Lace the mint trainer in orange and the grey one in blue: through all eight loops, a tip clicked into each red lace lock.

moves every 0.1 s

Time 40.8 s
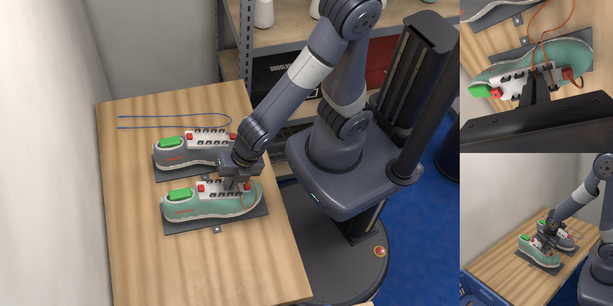C555 R499786418472596494593529521004e557660445

R503500489
R501500496500500500510
R500500500500500500508
hold
hold
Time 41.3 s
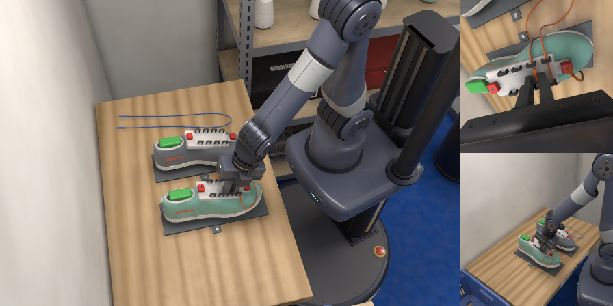C555 R499786416472596494593529521012e557660444

R500500501
R499500508
R497500515
R497500512
hold
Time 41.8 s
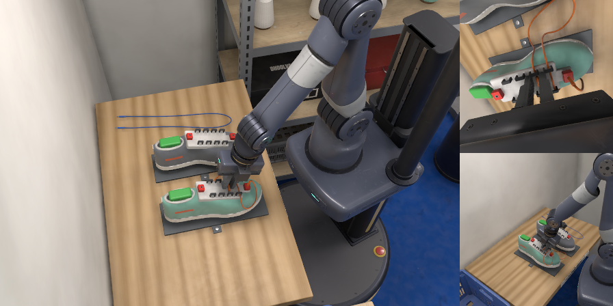C555 R498786420472596494593529521012e557660446

hold
R500500501
hold
R500500501500500500488
hold
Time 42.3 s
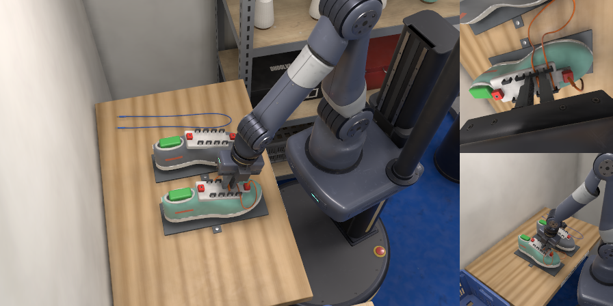C555 R498786420472596494593529521009e557660446

hold
R500500501
R500500500
R502500493
R503500486
